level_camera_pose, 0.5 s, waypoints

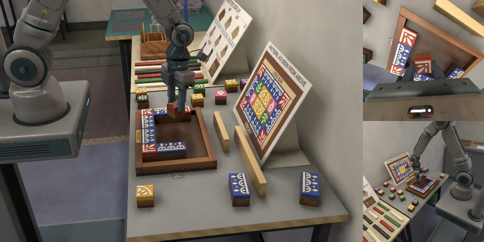R -32 535 990, -8 100 -6, 61 0 -80, 40. Base. Camera 640, -1 52 86, 100 3 0
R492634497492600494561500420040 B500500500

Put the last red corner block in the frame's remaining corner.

R505635462490599498512500401030
